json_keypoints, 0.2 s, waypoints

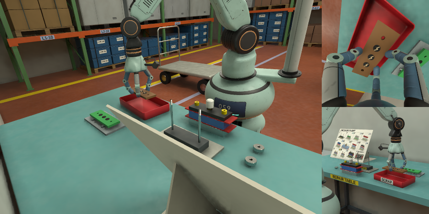R 320 -304 80, -1 0 -100, 94 -35 -1, 55, tips 0 -42 147, 26 19 145, -26 19 145. Base. Camera 898 211 357, -74 -52 -42, -55 83 -7
{"arm": {"points": [320.7, -304.0, 200.1, 284.3, -291.2, 80.4, 354.9, -317.3, 79.8], "thumb": [0.0, -42.0, 146.9], "index": [26.2, 19.0, 145.1], "middle": [-26.2, 19.3, 145.0]}, "base": [0.0, 0.0, 0.000]}

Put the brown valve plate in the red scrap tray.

{"arm": {"points": [320.3, -303.1, 184.1, 291.2, -292.8, 64.2, 347.9, -313.8, 63.9], "thumb": [0.0, -30.0, 143.9], "index": [22.3, 12.0, 143.3], "middle": [-22.5, 13.2, 143.3]}, "base": [0.0, 0.1, 0.000]}
